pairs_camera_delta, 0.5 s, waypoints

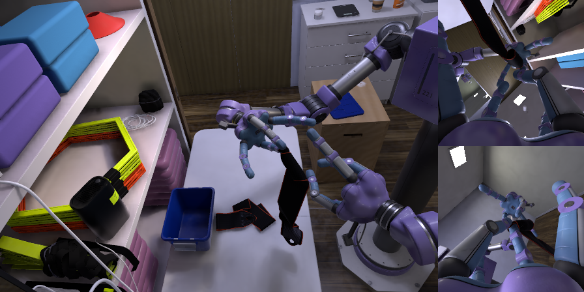R 173 4 812, 50 43 -75, 40 66 64, 0, tips 0 -11 182, 116 0 177, 0 7 182, -115 0 177. L 255 61 751, -51 -42 75, -76 62 -17, 20, tips 0 20 179, 146 0 157, 0 -20 178, -144 0 159. Camera 1140, -15 -71 -69

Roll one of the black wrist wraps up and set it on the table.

R: position x=+0 y=+0 z=+0 thumb thumb_x=+0 thumb_y=+15 thumb_z=-8 index index_x=+0 index_y=+0 index_z=+0 middle middle_x=+0 middle_y=-18 middle_z=-9 ring ring_x=+0 ring_y=+0 ring_z=+0 | L: grip=-1 thumb thumb_x=+0 thumb_y=+0 thumb_z=+0 index index_x=+0 index_y=+0 index_z=+0 middle middle_x=+0 middle_y=+0 middle_z=+0 ring ring_x=-4 ring_y=+0 ring_z=-3
